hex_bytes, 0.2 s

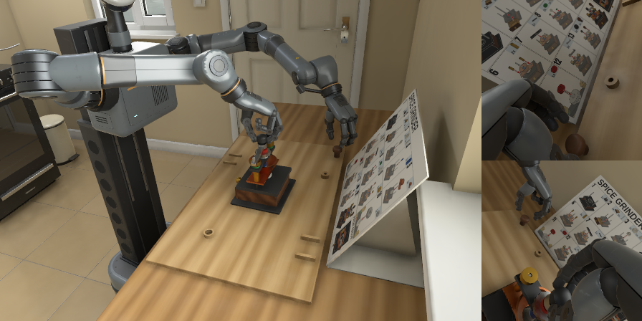R 23 420 806, -1 100 1, 100 1 7, 19, tips 17 31 123, 25 66 124, 6 67 124, -13 40 59. L 267 535 978, 0 100 0, -48 0 88, 41, tips 16 -18 124, 26 -76 125, 6 -76 125, -13 -40 66. Base. Camera 610, -3 52 85, 100 7 0

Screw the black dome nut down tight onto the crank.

8058097FF7F27FDC61F4E7FE7E6807800800800800800800800800800800800800800800800914800800800800800800800800800800800800800800800
